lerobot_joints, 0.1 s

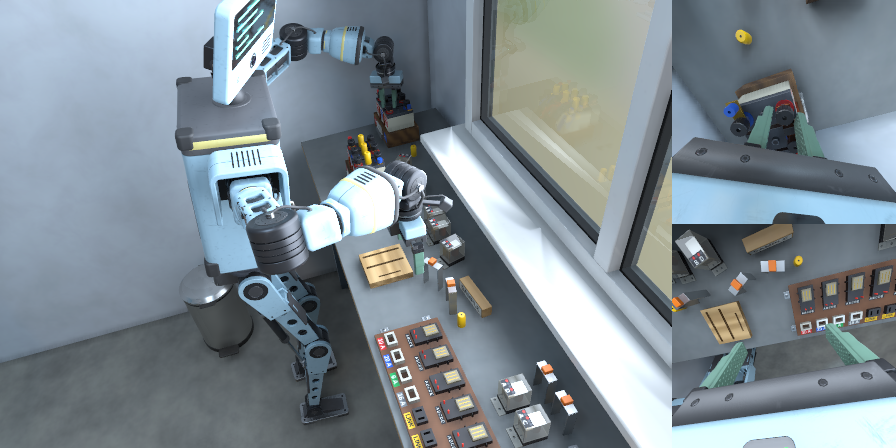R joints 0 109 8 119 106 -80 30, 332 -436 250, 0 1 -100, 0 -100 -1, 110. L joints 113 48 -119 73 -76 76 80, 537 402 166, 0 0 -100, -85 52 0, 31. Torso joints 513. Base. Camera 96 -1275 1113, 7 76 -65, 96 -22 -15
{"right_j1.pos": 0.1, "right_j2.pos": 108.7, "right_j3.pos": 8.3, "right_j4.pos": 118.7, "right_j5.pos": 106.5, "right_j6.pos": -80.3, "right_j7.pos": 30.0, "right_grip.pos": 100, "left_j1.pos": 113.0, "left_j2.pos": 48.1, "left_j3.pos": -118.5, "left_j4.pos": 73.5, "left_j5.pos": -75.7, "left_j6.pos": 76.1, "left_j7.pos": 79.9, "left_grip.pos": 28, "t1.pos": 512.8, "forward.pos": 0.0, "left.pos": 0.0, "turn_left.pos": 0.0}

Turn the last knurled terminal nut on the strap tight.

{"right_j1.pos": -0.1, "right_j2.pos": 108.8, "right_j3.pos": 8.4, "right_j4.pos": 118.6, "right_j5.pos": 106.5, "right_j6.pos": -80.2, "right_j7.pos": 30.0, "right_grip.pos": 100, "left_j1.pos": 114.1, "left_j2.pos": 47.5, "left_j3.pos": -120.8, "left_j4.pos": 73.3, "left_j5.pos": -74.3, "left_j6.pos": 75.2, "left_j7.pos": 101.1, "left_grip.pos": 0, "t1.pos": 513.0, "forward.pos": 0.0, "left.pos": -0.2, "turn_left.pos": 0.0}
